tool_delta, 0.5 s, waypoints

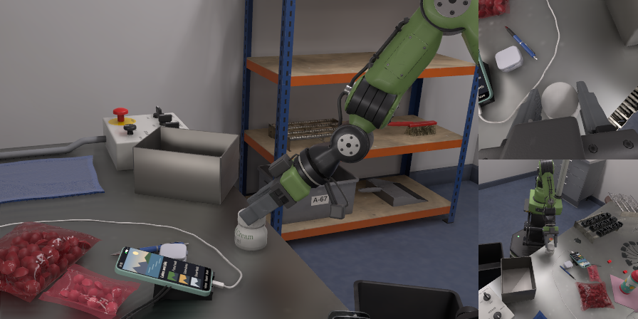R 37 448 930, -72 67 19, 25 0 97, 50. Camera 1271, 1 35 94, 100 -3 0

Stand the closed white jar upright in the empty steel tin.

R563527466500500500497
